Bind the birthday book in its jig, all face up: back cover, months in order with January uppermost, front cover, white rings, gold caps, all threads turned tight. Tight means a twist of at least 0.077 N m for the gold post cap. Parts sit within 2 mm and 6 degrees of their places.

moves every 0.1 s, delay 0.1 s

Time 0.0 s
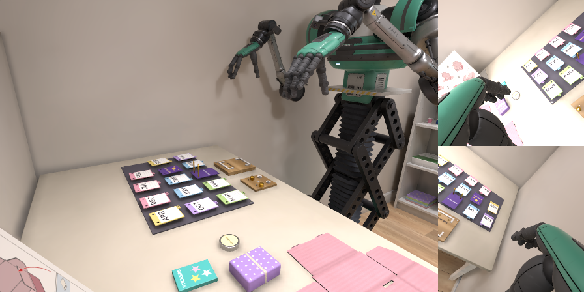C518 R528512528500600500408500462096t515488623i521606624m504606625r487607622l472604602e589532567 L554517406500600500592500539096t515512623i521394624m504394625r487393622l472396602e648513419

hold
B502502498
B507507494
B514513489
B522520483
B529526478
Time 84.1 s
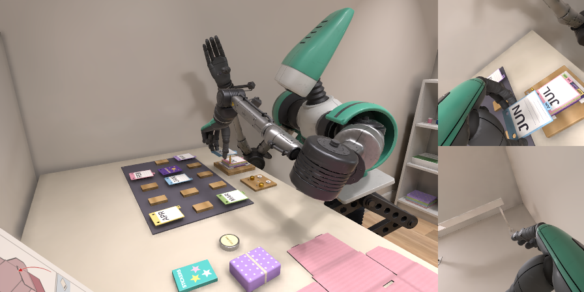C518 R501493485485461409474413541096t515488623i521606624m504606625r487607622l472604602e542610535 L502571455502600503548502412053t515487624i524419626m506419625r490459561l479460555e548546358

L520506529
L512511516
L505509506
hold
hold
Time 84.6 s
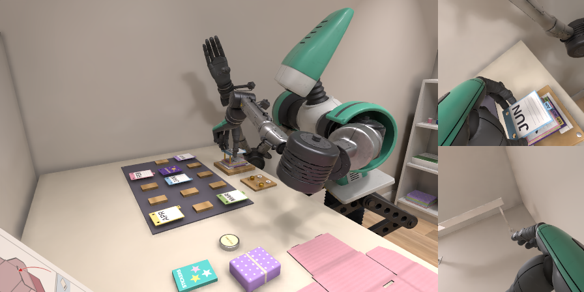C518 R501493485485461409474413541096t515488623i521606624m504606625r487607622l472604602e542610535 L509574466502600503548502412053t515487624i524419626m506419625r490459561l479460555e543545363

hold
L500503499501500500500
L500507499
L500511500
L500512500
L500513500
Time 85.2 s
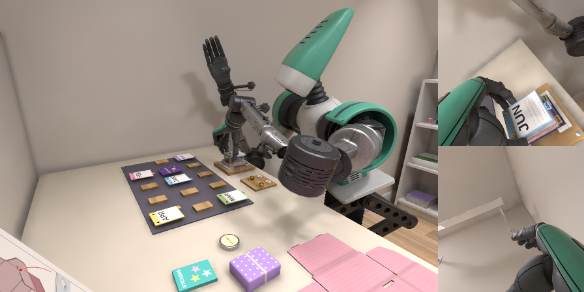C518 R501493485485461409474413541096t515488623i521606624m504606625r487607622l472604602e542610535 L509578466502600504548503412053t515487624i524419626m506419625r490459561l479460555e543547363

L500511500
L500507500
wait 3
Lt500497500i500501500m500501500
Lt500501500i500501500m500501500
Li500499500m500499500
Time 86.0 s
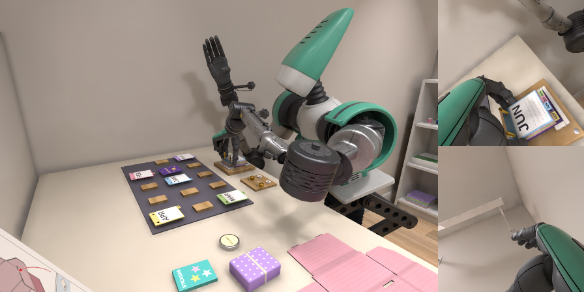C518 R501493485485461409474413541096t515488623i521606624m504606625r487607622l472604602e542610535 L509582466502600504548503412053t515487625i524419626m506419625r490459561l479460555e543549362

Lt500502500i500498500m500498500
Lt500502500i500497500m500497500
Lt500503500i500497500m500497500
Lt500507500i500493500m500493500r500500502l500500502
Ll500501503
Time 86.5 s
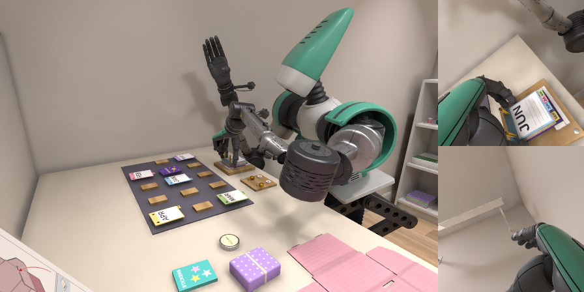C518 R501493485485461409474413541096t515488623i521606624m504606625r487607622l472604602e542610535 L509582466502600504548503412060t515491625i524415626m506415625r490459561l479460555e543549362

Lr500500502
Lr500500502l500500502
L501496500r500500502
L501489500r500500502l501500501
L499480501
L495473503r500501501
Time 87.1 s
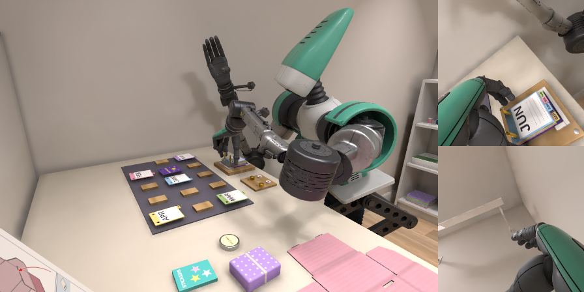C518 R501493485485461409474413541096t515488623i521606624m504606625r487607622l472604602e542610535 L509580466502600504548503412071t515496625i524410626m507410625r490459565l478461559e543548362

L485477506e491487511
L473489511
R500500500 L462500516499499501500
L456505519499498501500
L454506520
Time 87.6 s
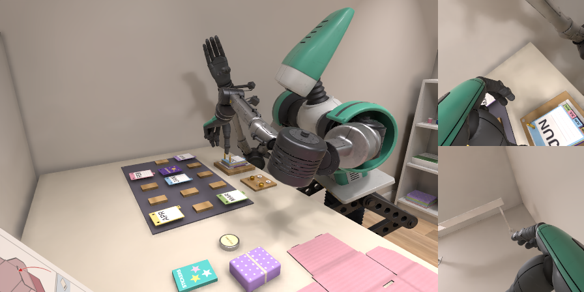C518 R501493485485461409474413541096t515488623i521606624m504606625r487607622l472604602e542610535 L499572470502600504548502412071t515496625i524410626m507410625r490460566l479461559e537544369

L453506519500498501500e482500531
L453505519500498502500e484498531
L453504519500498503500
L454507519500498502500
L457510518499498502500
